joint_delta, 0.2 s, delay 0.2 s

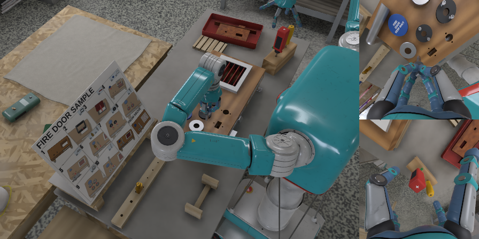R joints 81 95 -63 116 -70 95 -49, 372 -396 281, -1 1 -100, 0 -100 -1, 100, tips 0 -57 123, 96 0 109, 0 57 123, -90 0 114. L joints 82 53 -59 122 -81 99 5, 358 159 231, 0 1 -100, 15 -99 -1, 2, tips 0 6 123, 8 0 123, 0 -10 123, -8 0 123. Torso joints 443. Base. Camera -47 843 1229, 37 -47 -80, -79 -61 -1

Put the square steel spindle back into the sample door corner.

R500500500500500500501501t500500499i500500500m500501500r496500496 L556332460431475491603498t500486491i481500488m499521487r520500487 B500500500
